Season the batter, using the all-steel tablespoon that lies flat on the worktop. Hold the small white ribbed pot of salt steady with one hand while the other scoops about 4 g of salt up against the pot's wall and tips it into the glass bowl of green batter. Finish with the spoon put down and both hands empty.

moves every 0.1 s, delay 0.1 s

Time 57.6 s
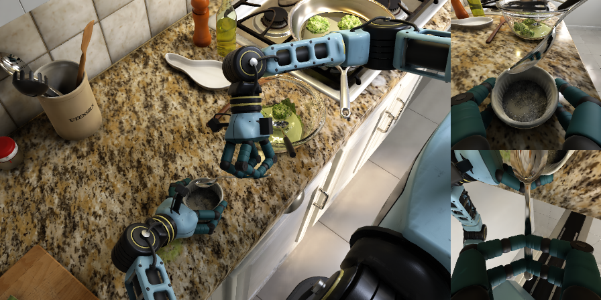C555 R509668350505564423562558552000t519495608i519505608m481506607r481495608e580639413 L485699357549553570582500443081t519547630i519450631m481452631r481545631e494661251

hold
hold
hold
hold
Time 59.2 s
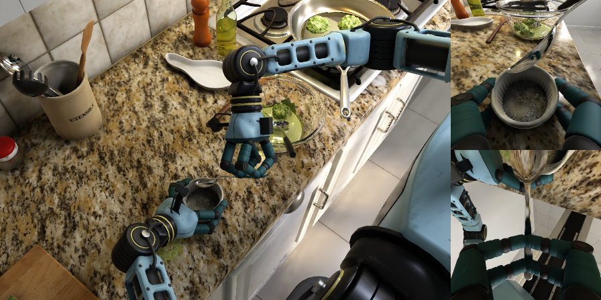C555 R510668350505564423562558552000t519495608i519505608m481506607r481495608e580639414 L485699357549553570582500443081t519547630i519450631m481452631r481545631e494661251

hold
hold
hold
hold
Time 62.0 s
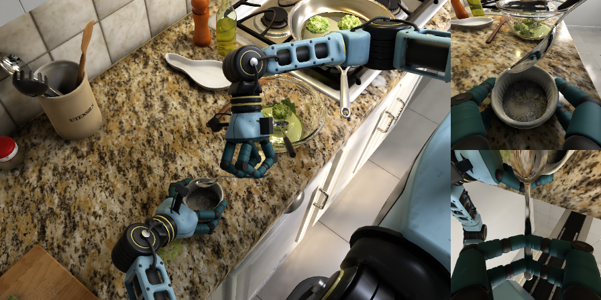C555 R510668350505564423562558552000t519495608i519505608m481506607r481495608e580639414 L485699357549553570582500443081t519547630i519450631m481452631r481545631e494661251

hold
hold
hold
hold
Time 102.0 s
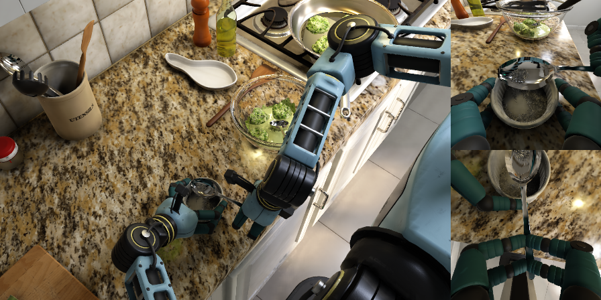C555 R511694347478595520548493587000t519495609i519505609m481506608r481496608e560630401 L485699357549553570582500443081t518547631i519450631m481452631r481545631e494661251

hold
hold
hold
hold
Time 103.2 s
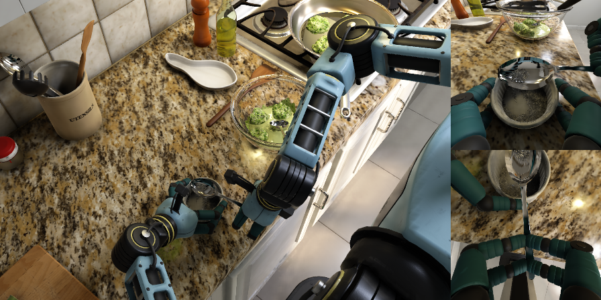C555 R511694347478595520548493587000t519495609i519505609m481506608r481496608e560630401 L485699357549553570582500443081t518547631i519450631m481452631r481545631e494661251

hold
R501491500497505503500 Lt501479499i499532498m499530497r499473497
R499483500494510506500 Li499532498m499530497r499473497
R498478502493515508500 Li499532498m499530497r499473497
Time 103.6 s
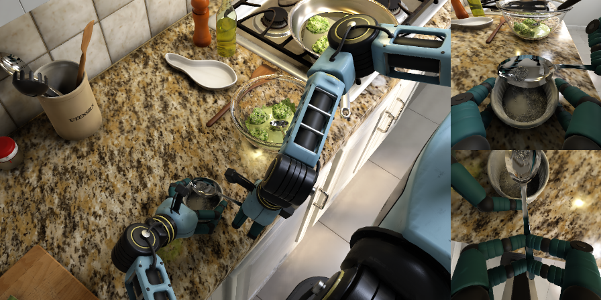C555 R511692347476595518552496585000t519495609i519505609m481506608r481496608e561630402 L485699356549553570582500443081t519547631i519450631m481452631r481545631e494661251

R497479504493518508500 Li499532498m499529497r499473497
R496481505495521507500
R496483507496522505500
R496485507497524504500
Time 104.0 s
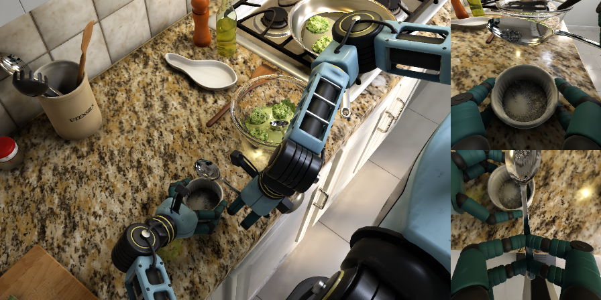C555 R509685348473594518571507570000t519495609i519505609m481506608r481496608e562630404 L485699356549553570582500443081t519547631i519450631m481452631r481545631e494661251

R495486509497524504500
R495487509498525504500
R495486510498525503500
R496487510499525503500
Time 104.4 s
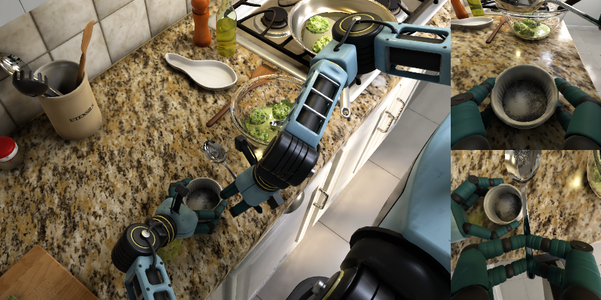C555 R507681351475594523588512547000t519495609i519505609m481506608r481496608e562630403 L485699356549553570582500443081t519547631i519450631m481452631r481545631e494661251

R496487511499525503500
R496489512499525503500e495490499
R497490514499525502500e495487500
R497492516499525501500e495480503
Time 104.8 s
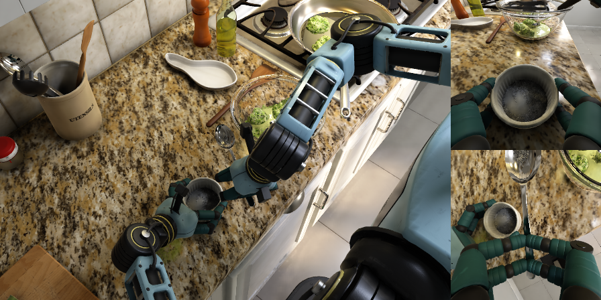C555 R505678355479594527596515523000t519495609i519505609m481506608r481496608e561628403 L485699356549553570582500443081t519547631i519450631m481452631r481545631e494661251

R498493517499525501500e496481503
R498494519499525501500e496479503
R499494520499525500500e498484503
R499495520499525500500e499486503
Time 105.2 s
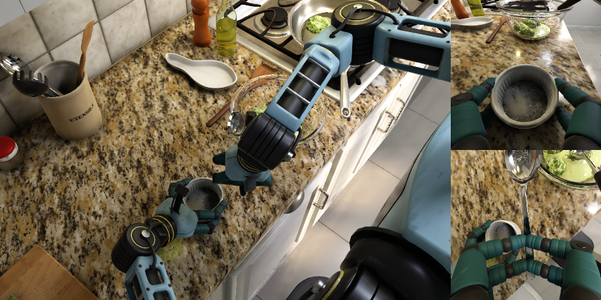C555 R504676362488594531598516491000t519495609i519505609m481506608r481496608e560622404 L485699356549553570582500443081t519547631i519450631m481452631r481545631e494661251

R499495520499525500500e499484503
R499495520499525500500e499488502
R499494521499525500500e501492503
R500494521498524501500e504498505
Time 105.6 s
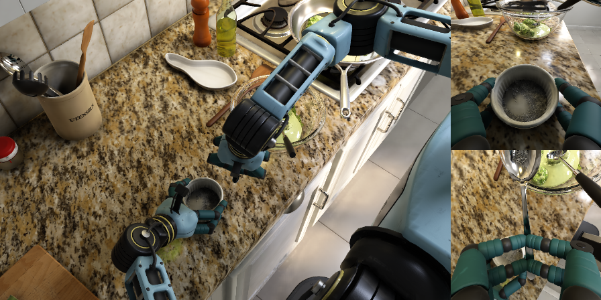C555 R504674369497595532592515464000t519495609i519505609m481506608r481496608e559618405 L485699356549553570582500443081t519547631i519450631m481452631r481545631e494661251

R502494521497523502500e507495509
R505493520494522504500e512491515
R507492519492521506500e516490519
R510490519490519508500e525495525
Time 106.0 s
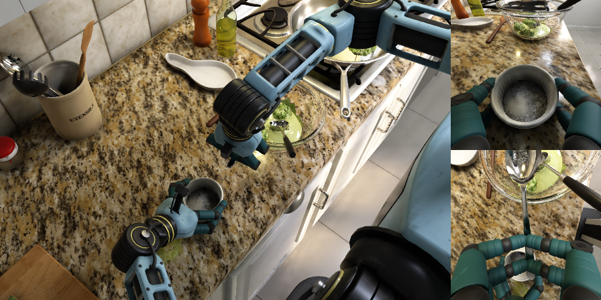C555 R505672374500596527581516444000t519495609i519505609m481506608r481496608e563616409 L485699356549553570582500443081t519547631i519450631m481452631r481545631e494661251

R512489518488517509500
R514488517486515511500
R515488516484513513500
R514488515483510514500
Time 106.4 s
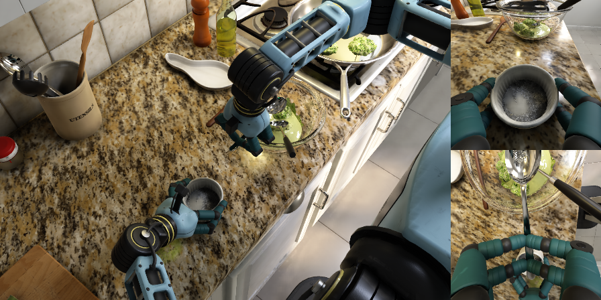C555 R509669380489599511566515426000t519495609i519505609m481506608r481496608e574617418 L485699356549553570582500443081t519547631i519450631m481452631r481545631e494660251

R513487514483508516500e549512524
R513487513484506517500e553516521
R513487513484505517500e555514518
R514487513483503518500
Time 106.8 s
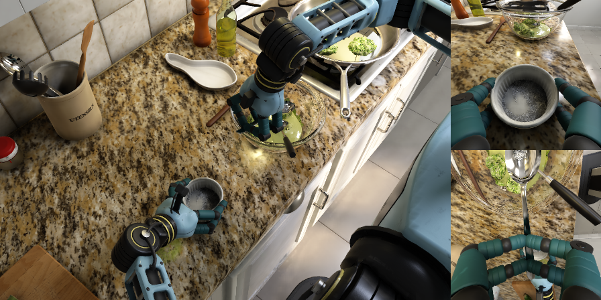C555 R512665383473596496558513420000t519495609i519505609m481506608r481496608e591621425 L485699357549553570582500443081t519547631i519450631m481452631r481545631e494661251

R514487513483502518500
R515488513483502518500
R516489513483501518500
R517490514483501519500
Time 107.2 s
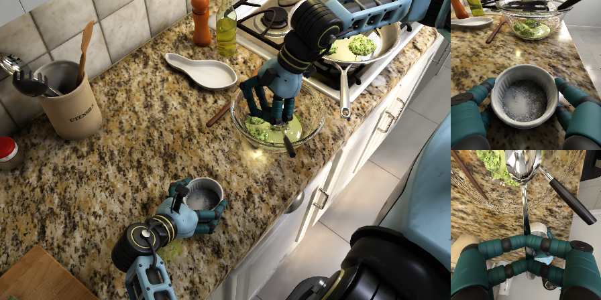C555 R516660388452585477554508416000t519495609i519505609m481506608r481496608e611623428 L485699357549553570582500443081t519547631i519450631m481452631r481545631e494661251

R518490514483500519500
R518490515484500519500
R519491515484500519500
R519492515484500519500
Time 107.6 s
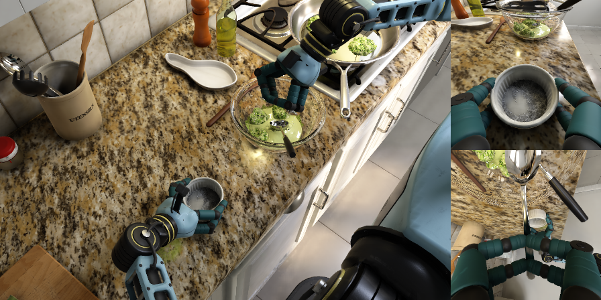C555 R522657392435567463553504415000t519495609i519505609m481506608r481496608e630622425 L486699357549553570582500443081t519547631i519450631m481452631r481545631e494661251

R520493516483500520500
R521494518483500520500
R522495519483501519500
R522496520484501519500
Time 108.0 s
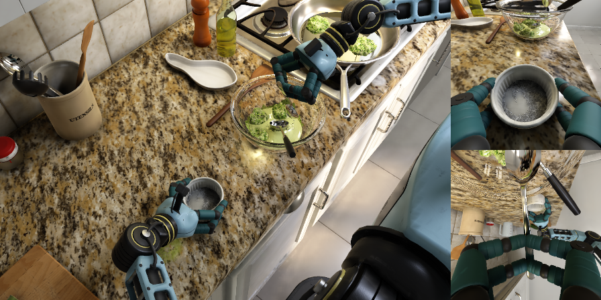C555 R527655397425546454553500415000t519495609i519505609m481506608r481496608e645618420 L486699357549553570582500443081t519547631i519450631m481452631r481545631e494661251

R520497519485501518500
R514497514489501514500
R508498508
hold
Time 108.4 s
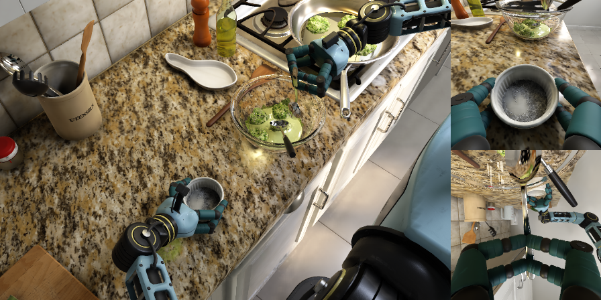C555 R532654402418526450551497414000t519495609i519505609m481506608r481496608e650616418 L486699357549553570582500443081t519547631i519450631m481452631r481545631e494661251

hold
hold
hold
hold
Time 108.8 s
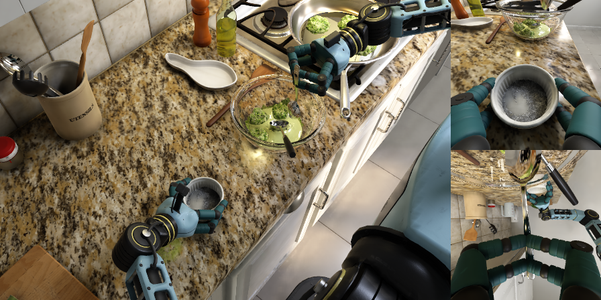C555 R533654402418526450552497414000t519495609i519505609m481506608r481496608e650616418 L486699357549553570582500443081t519547631i519450631m481452631r481545631e494661251

hold
hold
hold
hold
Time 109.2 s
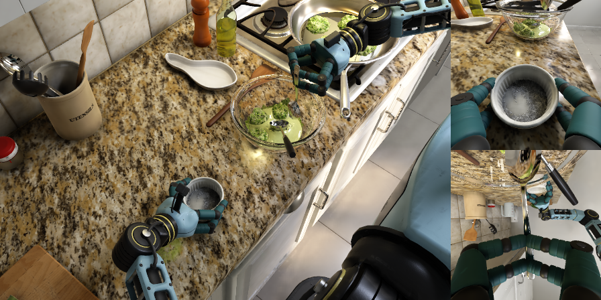C555 R533654402418526449552497414000t519495609i519505609m481506608r481496608e650616418 L486699357549553570582500443081t519547631i519450631m481452631r481545631e494661251

hold
hold
hold
hold
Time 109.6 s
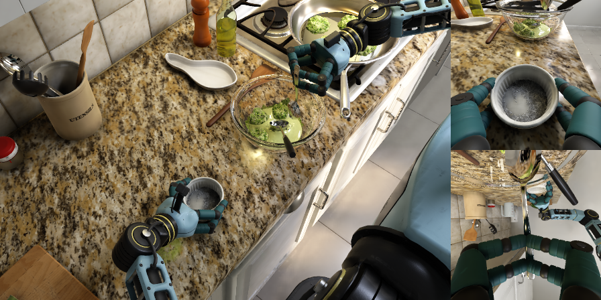C555 R533654402418526449552497414000t519495609i519505609m481506608r481496608e650616418 L486699357549553570582500443081t519547631i519450631m481452631r481545631e494661251

hold
hold
hold
hold
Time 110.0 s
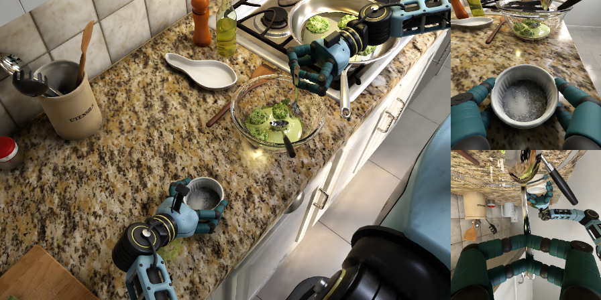C555 R533654402418526449552497414000t519495609i519505609m481506608r481496608e650616418 L486699357549553570582500443081t519547631i519450631m481452631r481545631e494661251

hold
hold
hold
hold
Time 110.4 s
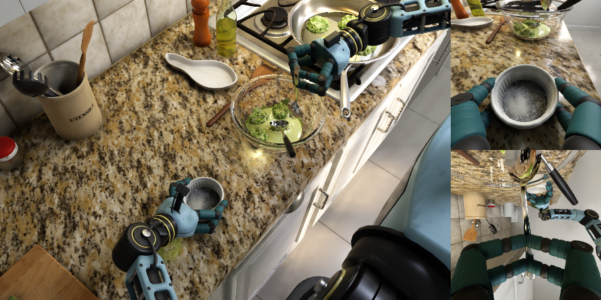C555 R533654402418526449552497414000t519495609i519505609m481506608r481496608e650616418 L486699357549553570582500443081t519547631i519450631m481452631r481545631e494661251

hold
hold
Lt499479499i501532497m501530497r501473496
Li501532497m501530497r501473496
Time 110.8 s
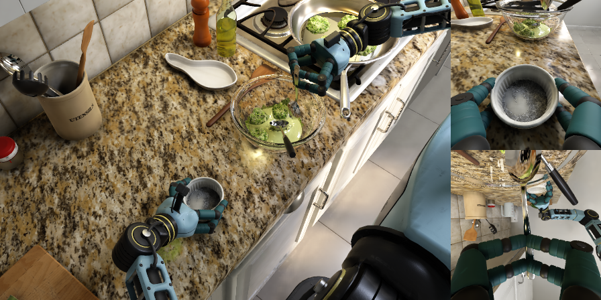C555 R533654402418526449552497414000t519495609i519505609m481506608r481496608e650616418 L486699357549553570582500443081t519547631i519450631m481452631r481545631e494661251

Li501532497m501530497r501473496
Li501532498m501530497r501473497
hold
hold
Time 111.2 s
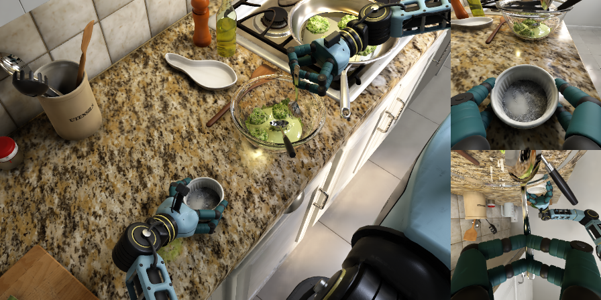C555 R533654402418526449552497414000t519495609i519505609m481506608r481496608e650616418 L486699357549553570582500443081t518547630i519450631m481452631r481545631e494661251

hold
hold
hold
hold
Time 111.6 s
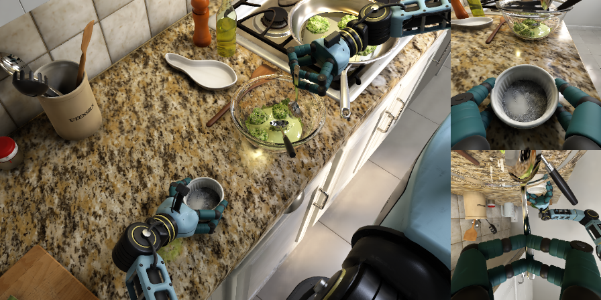C555 R533654402418526449552497414000t519495609i519505609m481506608r481496608e650616418 L486699357549553570582500443081t518547630i519450631m481452631r481545631e494661251

hold
hold
hold
hold
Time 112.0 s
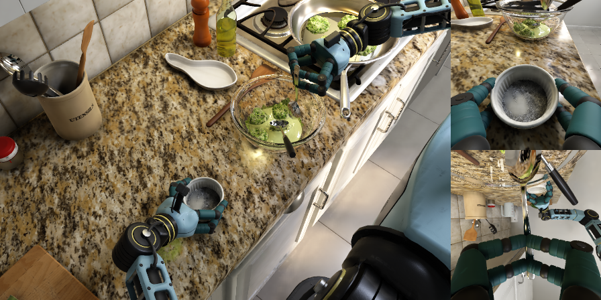C555 R533654402418526449552497414000t519495609i519505609m481506608r481496608e650616418 L486699357549553570582500443081t518547630i519450631m481452631r481545631e494661251

hold
hold
hold
hold
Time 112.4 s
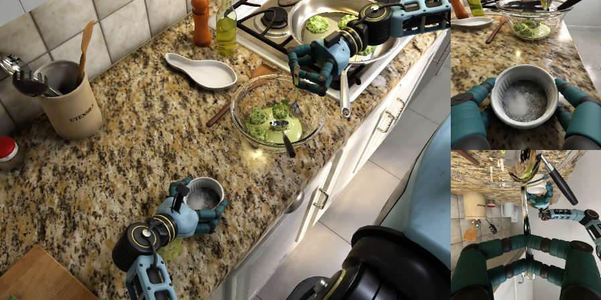C555 R533654402418526449552497414000t519495609i519505609m481506608r481496608e650616418 L486699357549553570582500443081t518547630i519450631m481452631r481545631e494661251

hold
hold
hold
hold
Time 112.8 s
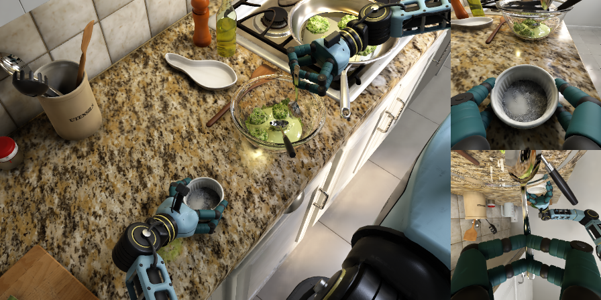C555 R533654402418526449552497414000t519495609i519505609m481506608r481496608e650616418 L486699357549553570582500443081t518547630i519450631m481452631r481545631e494661251

hold
hold
hold
hold
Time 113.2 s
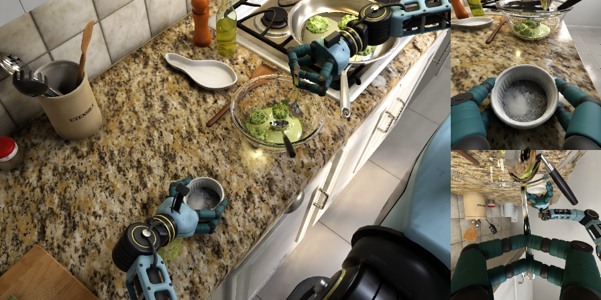C555 R533654402418526449552497414000t519495609i519505609m481506608r481496608e650616418 L486699357549553570582500443081t518547630i519450631m481452631r481545631e494661251

hold
hold
hold
R500497497501499500500
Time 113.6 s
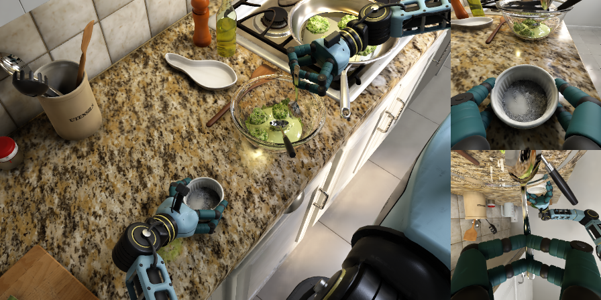C555 R533654402418526449552497414000t519495609i519505609m481506608r481496608e650616418 L486699357549553570582500443081t518547630i519450631m481452631r481545631e494661251

R498487492506494501500 L500497499
R495476485511489501500 L500494499
R492471481516485501500 L498492499
R490473478518484500500 L494492499500498500500
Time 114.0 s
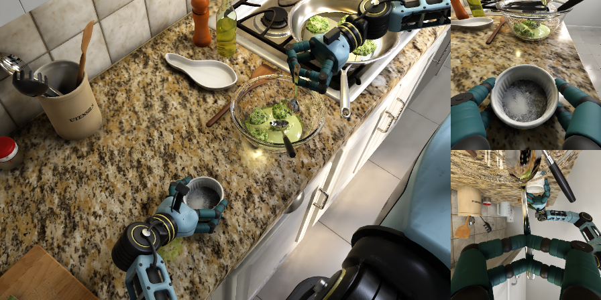C555 R531648398423530444560505420000t519495609i519505609m481506608r481496608e648616418 L485698357549553570582500443081t518547630i519450631m481452631r481545631e494660251

R488481477519483500500 L488493500500496500500
R487489475519483500500 L481494501500494500500
R485498474519483500500 L472496502501492500500
R484504473519483501500 L466498503501490500500
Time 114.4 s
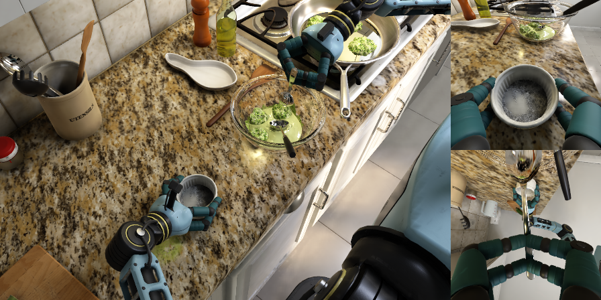C555 R527644391434543438574521436000t519495609i519505609m481506607r481496608e640621422 L480696357545553572585500447081t518547630i519450631m481452631r481545631e492660251

R484508473519483501500e460513511 L463499503500489500500
R484509472519483501500e457510510 L462498503500488500500
R484509472519483500500 L461498502500488500500
R484509472519483500500 L461499502500488500500
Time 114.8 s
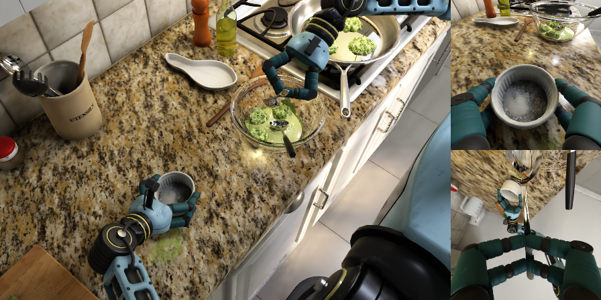C555 R521648381448558437585534460000t519495609i519505609m481506607r481496608e627625426 L465696359534553578592500460081t518547630i519450631m481452631r481545631e491659253

R484509472519483500500 L460499503500488500500
R484510472519483501500 L461499503500488500500
R484511473519483501500 L461498503500487501500
R485512474520483501500 L461498503500487501500
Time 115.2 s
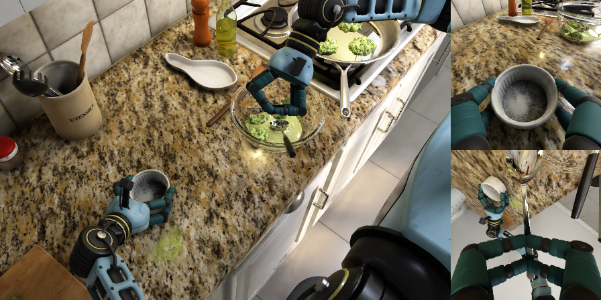C555 R516651373459569441590539482000t519495609i519505609m481506608r481496608e611627427 L453696360525553581596500471081t518547630i519450631m481452631r481545631e489659257

R486515477520483501500 L461498503500487501500
R487518480520483501500 L461498503500488501500
R487523484519483500500 L462499503500488500500
R488525486519483500500 L463499504500488500500
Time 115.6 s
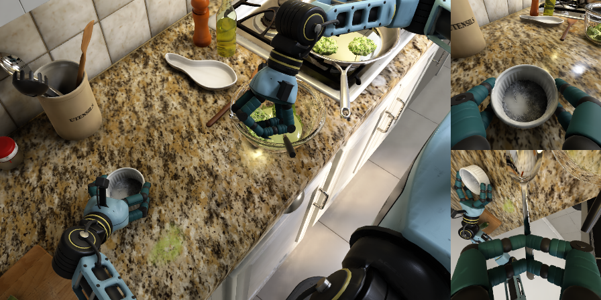C555 R510659366471582451591540512000t519495609i519505609m481506607r481496608e597626425 L438696362512553584599500486081t518547630i519450631m481452631r481545631e486658261

R489527487519483500500 L468500503500489500500
R489527487519483501500 L473502503500491501500
R489528487519483501500 L482504501500494501500
R490528487519483501500 L489505501500496501500
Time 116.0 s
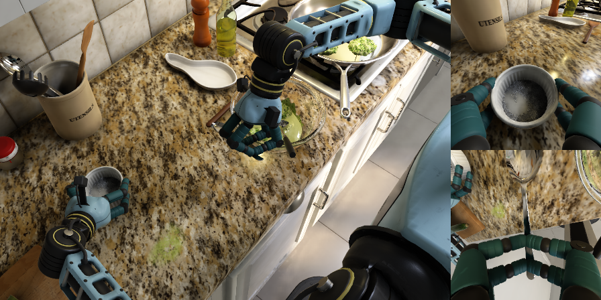C555 R506668362479591464586534538000t519495609i519505609m481506608r481496608e585626422 L429697363505552585600500495081t518547630i519450631m481452631r481545631e484657266

R490528487519483501500 L495505500
R490528488519483501500 L498504500
R492529488519483501500 L501502500
R495531489519483501500 L502501500
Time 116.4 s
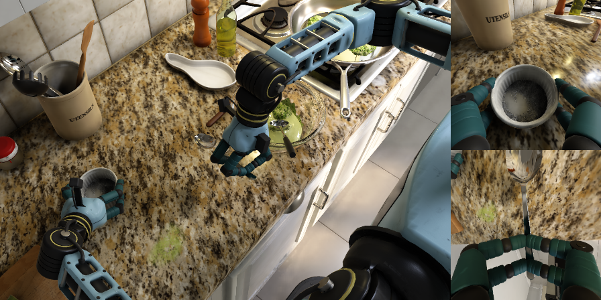C555 R503677359484596479578526558000t519495609i519505609m481506608r481496608e574625416 L428699363503553585600500496081t518547630i519450631m481452631r481545631e484657267

R501533489519483502500
R506536490519483502500
R510538492518483501500
R513539494517485501500
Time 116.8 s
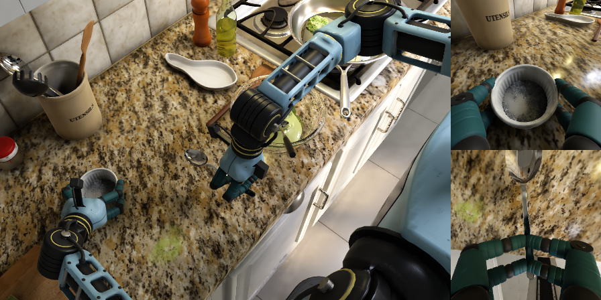C555 R503689356486599496564512576000t519495609i519505609m481506608r481496608e567626410 L428699363503553585600500496081t518547630i519450631m481452631r481545631e484657267

R513538495514487501500
R512535496511491501500
R509530498507494501500
R507524499
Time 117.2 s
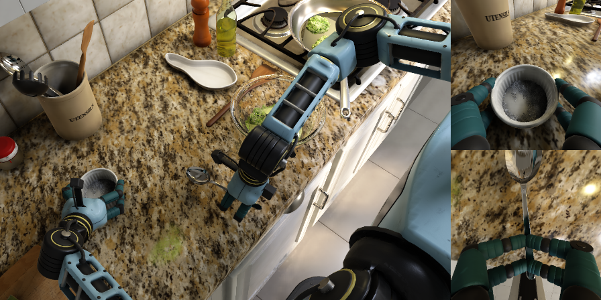C555 R507701355485599508554501584000t519495609i519505609m481506608r481496608e564629406 L428699363503553585600500496081t518547630i519450631m481452631r481545631e484657267

R504519500
R503514501500500500500
R502508500
hold
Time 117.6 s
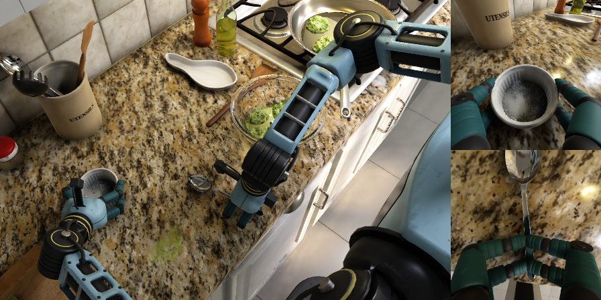C555 R508706355485598509554500584000t519495609i519505609m481506608r481496608e565632405 L428699363503553585600500496081t518547630i519450631m481452631r481545631e484657267

hold
hold
hold
hold
